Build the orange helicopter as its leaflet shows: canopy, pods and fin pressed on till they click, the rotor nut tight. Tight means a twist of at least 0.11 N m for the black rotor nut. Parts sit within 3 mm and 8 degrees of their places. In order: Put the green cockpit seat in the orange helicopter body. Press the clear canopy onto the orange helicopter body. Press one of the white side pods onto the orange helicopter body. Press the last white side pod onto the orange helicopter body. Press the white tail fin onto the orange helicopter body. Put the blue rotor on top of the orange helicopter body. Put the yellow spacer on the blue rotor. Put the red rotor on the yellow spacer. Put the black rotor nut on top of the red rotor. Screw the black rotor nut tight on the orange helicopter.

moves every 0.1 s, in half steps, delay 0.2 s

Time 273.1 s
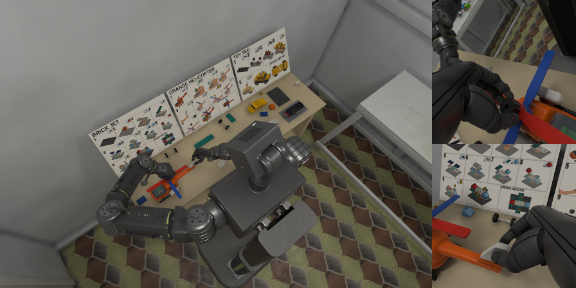C562 R473825394449577461439500579000t513530604i514546605m506538552r491536547l482535543e586792384 L442816370497600502401497486018t512478605i520449605m505448606r492464547l482465543e412739303

L502496499t500501500i499500500m500501500
L502494499i500499500m500499500
L502494499500494500500t500501500i500498500m500498500e497492499
L502496499502454499500t500502500i500498500m500498500e494486474
L503496501502412499500t500503500i500498500m500498500
L502498499504386498500t500507500i500490500m500490499r500502502l500502502
L502498499505380497500t500511500i500485500m500486499r500503503l500501502
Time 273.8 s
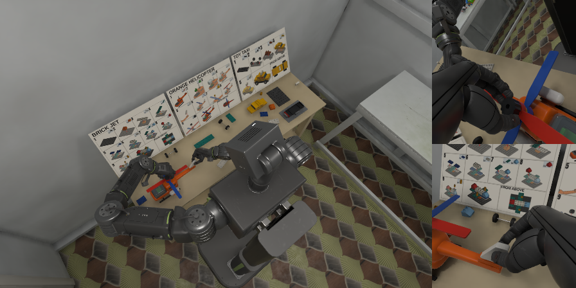C562 R473825394449577461439500579000t513530604i514546605m506538552r491536547l482535543e586792384 L442816370497600502403497476024t512481605i520445605m505445606r492464547l482465543e412738302

L504496500505382497500t500507500i500488500r500502505l500502505
L507496501507388497500l500500503e506512442
L510494502509392496500
L508494503509388496500i499500500r500500502l501500501
L504494503508372498500l500500501
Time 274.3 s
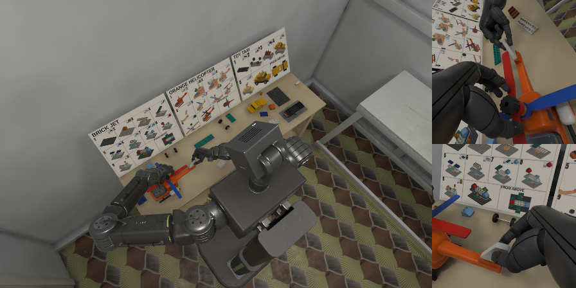C562 R474825394449577461439500579000t513530604i514546605m506538552r491536547l482535543e586792385 L442816370496600499448497415047t512490605i521431605m505431605r492466552l481467547e411734291

L497494504509356500500r500500502l500500501
L494494507512346501500r500500502l500500501
L494492507514358502500l501501502e528582531
L497492504512398501500
hold
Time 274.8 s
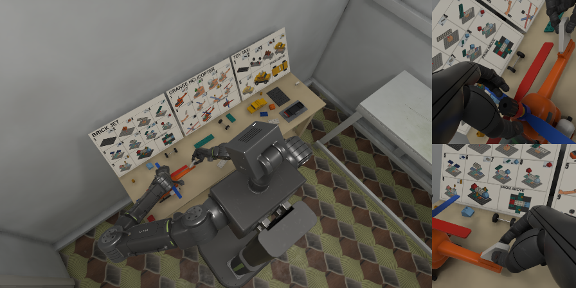C562 R474825394449577461439500579000t513530604i514546605m506538552r491536547l482535543e586792385 L442816370498600499531499405047t512490605i520431605m505431605r492466555l482467549e416748284

Lm500501500
hold
hold
hold
L502502499
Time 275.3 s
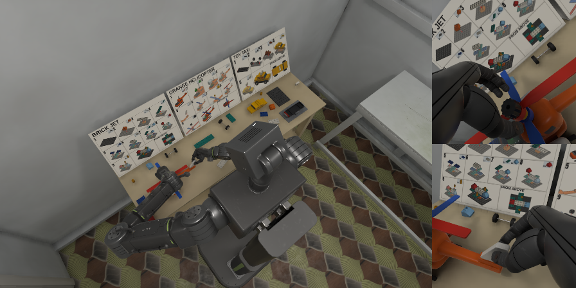C562 R474825394449577461439500579000t513530604i514546605m506538552r491536547l482535543e586792385 L442816370497600502561503421047t512490605i520431605m505432605r492466555l482467550e418755287

L502504499t500497500i500503500m500503500
L502504499t500495500i500505500m500505500
Lm500505500
Lt500495500i500505500m500505500
L502500499t500496500i500505500m500505500
Lt500496500i500505500m500505500
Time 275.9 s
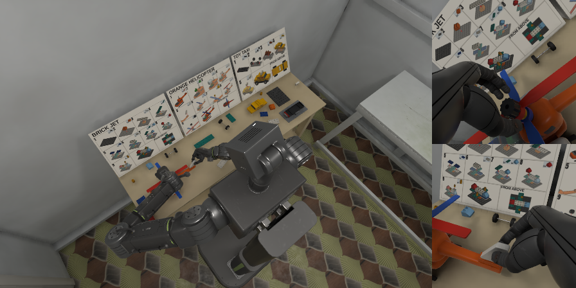C562 R474825394449577461439500579000t513530604i514546605m506538552r491536547l482535543e586792385 L442816370497600502561503421039t512487605i520435605m505436605r492466555l482467550e418755287

Lt500495500i500505500m500505500
Lt500495500i500505500m500505500
Lt500495500i500505500m500505500
Lt500499500i500505500m501505500
Li500505500m501505500
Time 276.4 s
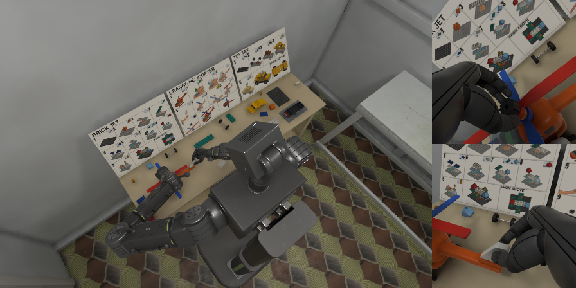C562 R474825394449577461439500579000t513530604i514546605m506538552r491536547l482535543e586792385 L442816370497600502561503421025t512481605i520443605m505443605r492466555l482467550e418755287

Li500505500m500501500
Lt501492498i500502499m500503498
Lt501483496i499505498m499506497r500499498l500500498
Lt502477493i499508497m499509496r500500497
Lt501482495i499507498m500508497l501500498
Lr500500498l501500498
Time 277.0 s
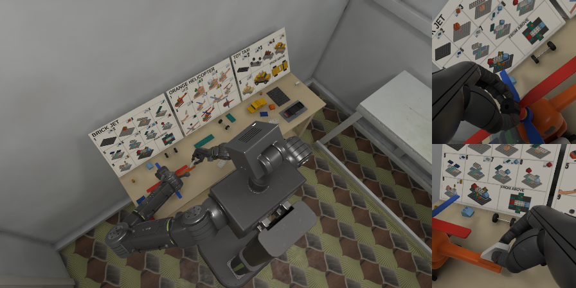C562 R474825394449577461439500579000t513530604i514546605m506538552r491536547l482535543e586792385 L442816370497600502561503421020t513479605i520448605m505447605r492466555l482467550e418755287

Li499508497r500500498
Lr500500498l500500498
hold
Lr500500498l500500498
hold
